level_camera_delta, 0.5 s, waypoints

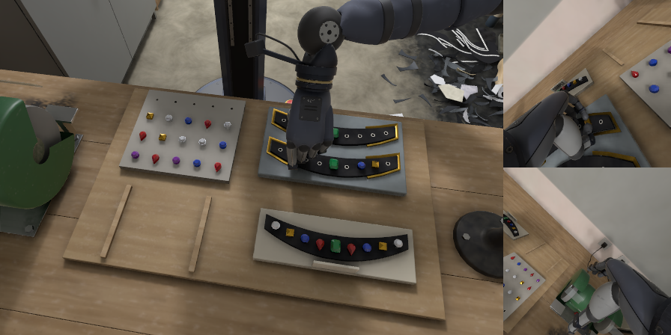R -326 242 411, 0 100 0, 0 0 -100, 96, tips 15 -12 123, 21 106 124, 4 106 125, -13 107 122, -28 104 102. L 77 553 340, -1 100 -3, 13 3 99, 1, tips 17 -35 106, 19 -57 108, 6 -45 63, -10 -43 56, -22 -42 51. Camera 585, 0 87 50, 100 0 0

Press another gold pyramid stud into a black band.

R500500500 L500515501500500500499t502482490i503515490m500500500r500501500l500500500
